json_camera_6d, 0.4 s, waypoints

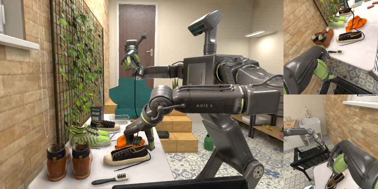R -18 -112 839, 45 84 -29, -60 4 -80, 0, tips 18 38 107, 19 52 108, 6 45 63, -10 43 56, -22 42 51. L 0 188 610, 9 96 27, 78 10 -61, 16, tips 17 -25 107, 17 -69 108, 6 -44 74, -10 -40 66, -22 -39 60. Base. Camera 467, 2 -99 -13
{"right": {"position": [-0.018, -0.112, 0.839], "rotation": [0.664, -0.534, -0.524, -0.596, 0.044, -0.802], "gripper": 0.000, "thumb": [0.018, 0.038, 0.107], "index": [0.019, 0.052, 0.108], "middle": [0.006, 0.045, 0.063], "ring": [-0.010, 0.043, 0.056], "little": [-0.022, 0.042, 0.051]}, "left": {"position": [0.000, 0.188, 0.610], "rotation": [0.614, -0.266, 0.744, 0.785, 0.099, -0.612], "gripper": 0.016, "thumb": [0.017, -0.025, 0.107], "index": [0.017, -0.069, 0.108], "middle": [0.006, -0.044, 0.074], "ring": [-0.010, -0.040, 0.066], "little": [-0.022, -0.039, 0.060]}, "base": [0.000, 0.000, 0.000]}

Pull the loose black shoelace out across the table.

{"right": {"position": [0.014, -0.206, 0.797], "rotation": [0.695, -0.614, -0.375, -0.523, -0.073, -0.849], "gripper": 0.000, "thumb": [0.019, 0.045, 0.103], "index": [0.020, 0.046, 0.104], "middle": [0.006, 0.045, 0.063], "ring": [-0.010, 0.043, 0.056], "little": [-0.021, 0.042, 0.051]}, "left": {"position": [0.000, 0.187, 0.610], "rotation": [0.615, -0.257, 0.745, 0.784, 0.099, -0.613], "gripper": 0.016, "thumb": [0.017, -0.025, 0.107], "index": [0.017, -0.069, 0.108], "middle": [0.006, -0.044, 0.074], "ring": [-0.010, -0.040, 0.066], "little": [-0.021, -0.039, 0.060]}, "base": [0.000, 0.000, 0.000]}
